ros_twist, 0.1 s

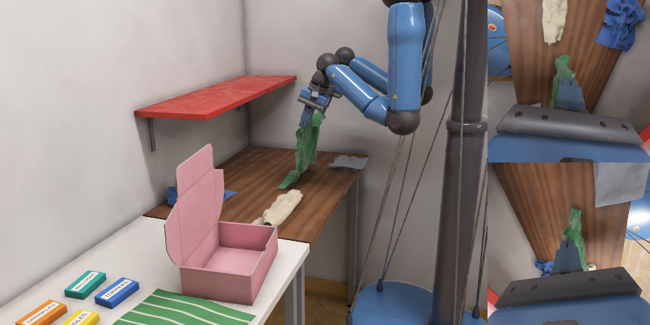R 401 -129 263, 38 0 -93, -93 0 -38, 2. L 399 114 263, 38 0 -93, 93 0 38, 2. Base. Camera -96 1639 642, 42 -86 -31, -91 -42 -5

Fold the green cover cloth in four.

right_twist: {linear: {x: 0.001, y: 0.000, z: 0.037}, angular: {x: 0.00, y: 0.00, z: 0.00}}
right_gripper: {position: 0.002}
left_twist: {linear: {x: -0.001, y: 0.000, z: 0.037}, angular: {x: 0.00, y: 0.00, z: 0.00}}
left_gripper: {position: 0.000}
cmd_vel: {linear: {x: 0.000, y: 0.000}, angular: {z: 0.00}}
